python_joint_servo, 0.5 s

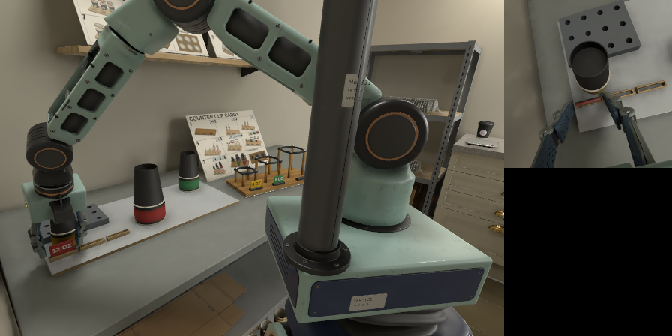R joints -75 54 5 86 -44 28 77, 237 620 54, 33 25 -91, 60 -80 0, 62. Torso joints 393. Camera -369 276 445, 93 -16 -33, -16 -99 4
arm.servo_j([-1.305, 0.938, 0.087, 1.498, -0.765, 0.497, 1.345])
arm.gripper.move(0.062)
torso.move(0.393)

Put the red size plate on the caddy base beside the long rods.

arm.servo_j([-1.304, 0.938, 0.087, 1.498, -0.765, 0.498, 1.344])
arm.gripper.move(0.035)
